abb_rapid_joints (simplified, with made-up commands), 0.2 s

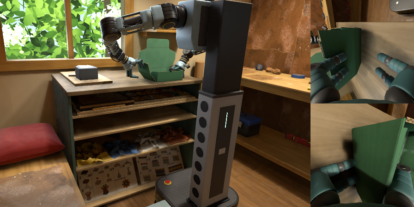R joints 64 44 -91 80 110 -52 -75, 488 -129 856, -4 56 -83, -7 82 56, 13, tips 19 -20 109, 19 9 106, -19 10 106, -19 -16 105. L joints 61 64 -89 93 136 -47 -90, 460 176 919, 7 -79 -61, -6 60 -80, 60, tips 19 38 120, 19 -38 120, -19 -38 120, -19 39 120. Torso joints 766. Base. Camera -917 883 1180, 82 -50 -29, -51 -86 4
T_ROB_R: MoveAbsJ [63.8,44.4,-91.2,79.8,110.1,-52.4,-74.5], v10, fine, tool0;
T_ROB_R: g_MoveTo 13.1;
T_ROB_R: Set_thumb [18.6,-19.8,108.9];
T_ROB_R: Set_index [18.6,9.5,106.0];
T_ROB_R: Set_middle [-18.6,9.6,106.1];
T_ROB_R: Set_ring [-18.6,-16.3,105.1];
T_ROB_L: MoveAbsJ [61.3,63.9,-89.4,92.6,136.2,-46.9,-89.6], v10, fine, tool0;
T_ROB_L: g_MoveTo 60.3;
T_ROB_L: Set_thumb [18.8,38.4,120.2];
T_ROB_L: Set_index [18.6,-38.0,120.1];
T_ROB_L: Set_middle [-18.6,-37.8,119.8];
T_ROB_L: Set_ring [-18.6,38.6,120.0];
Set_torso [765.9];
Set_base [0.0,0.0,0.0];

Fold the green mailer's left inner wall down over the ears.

T_ROB_R: MoveAbsJ [62.8,43.2,-90.7,77.3,111.5,-53.2,-76.8], v50, fine, tool0;
T_ROB_R: g_MoveTo 0.5;
T_ROB_R: Set_thumb [18.6,-18.8,108.9];
T_ROB_R: Set_index [18.6,3.5,102.0];
T_ROB_R: Set_middle [-18.6,3.6,102.1];
T_ROB_R: Set_ring [-18.6,-14.9,107.5];
T_ROB_L: MoveAbsJ [59.2,58.8,-88.3,92.2,141.3,-42.8,-92.3], v200, fine, tool0;
T_ROB_L: g_MoveTo 60.8;
T_ROB_L: Set_thumb [18.8,38.8,120.6];
T_ROB_L: Set_index [18.6,-38.1,120.7];
T_ROB_L: Set_middle [-18.6,-38.2,120.4];
T_ROB_L: Set_ring [-18.6,38.8,120.3];
Set_torso [764.7];
